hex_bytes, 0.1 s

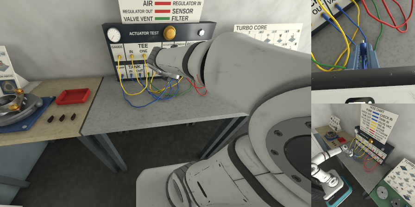R 99 291 516, 40 66 63, 85 -1 -53, 13. Base. Camera 1278, 0 69 72, 100 0 0

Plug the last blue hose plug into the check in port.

8287698168AC7FC772FF4800800800
